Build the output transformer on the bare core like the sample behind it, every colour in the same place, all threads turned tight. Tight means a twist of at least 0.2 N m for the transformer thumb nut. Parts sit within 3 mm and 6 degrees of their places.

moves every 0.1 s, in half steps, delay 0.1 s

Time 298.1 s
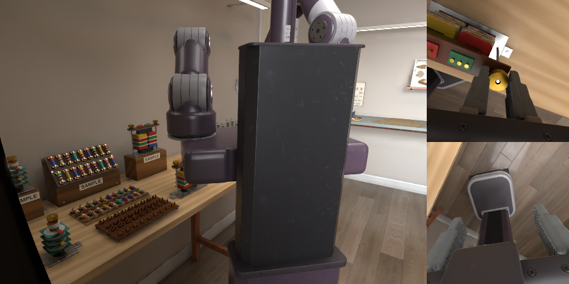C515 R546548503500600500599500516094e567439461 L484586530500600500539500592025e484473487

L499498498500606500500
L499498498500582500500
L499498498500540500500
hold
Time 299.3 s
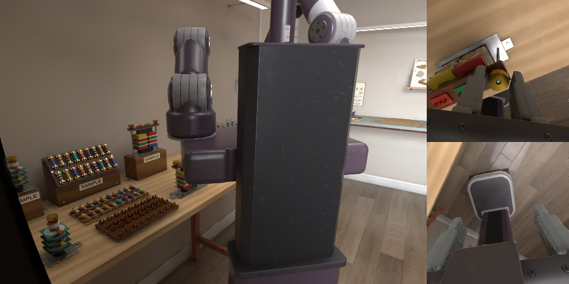C515 R546548503500600500599500516094e567439461 L484586530500600500596500529034e484473487

L499498498500396500500
L501498497500392500500
L501498497500392500500
L501498497500392500500
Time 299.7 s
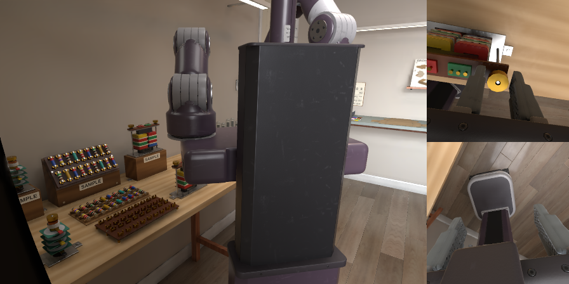C515 R546548503500600500599500516094e567439461 L484586530500600500552500586034e484473487

L501498497500392500500
L499498498500392500500
L499498498500392500500
L501498497500392500500
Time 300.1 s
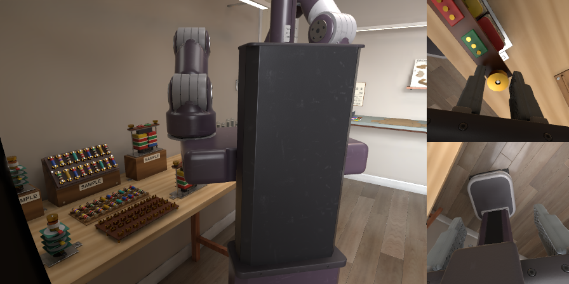C515 R546548503500600500599500516094e567439461 L484586530500600500482500598034e484473487

L501498497500392500500
L501498497500392500500
L500498500500392500500
L500498500502394499500
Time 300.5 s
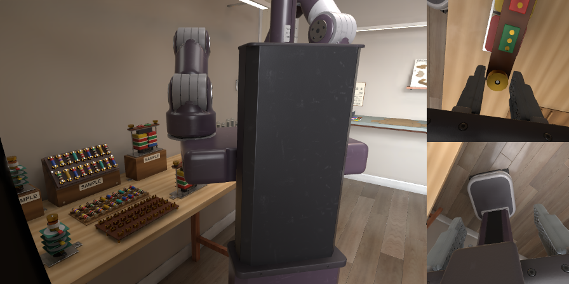C515 R546548503500600500599500516094e567439461 L484586530500600500411500545034e485473487

L501498497502394499500
L501498497500392500500
L501498497500392500500
L501498497500392500500
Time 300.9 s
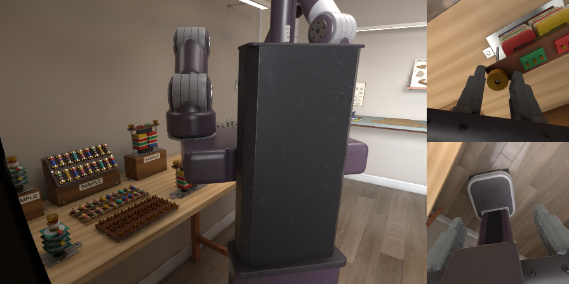C515 R546548503500600500599500516094e567439461 L484586530500600500406500466034e485473487

L499498498500392500500
L499498498502392499500
L501500497502392499500
L501500497500392500500
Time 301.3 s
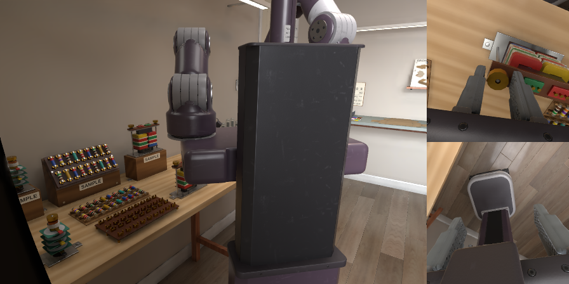C515 R546548503500600500599500516094e567439461 L484586530500600500461500408034e484473487

L500498500500392500500
L500498500500392500500
L501498497500392500500
L501498497501392502500
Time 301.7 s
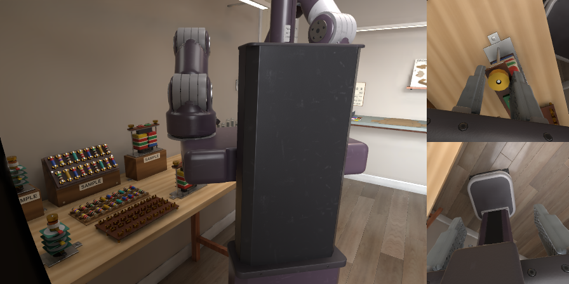C515 R546548503500600500599500516094e567439461 L484586530500600500541500409034e484473487

L501498497503392501500
L501498497502400499500
L499498498500438500500
hold
